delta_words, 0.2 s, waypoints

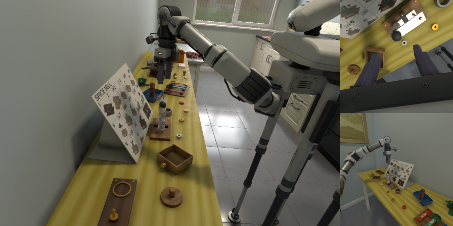R 1 274 790, -1 100 0, 40 0 92, 60. Camera 1402, 4 48 88, 100 -8 0

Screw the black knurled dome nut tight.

done
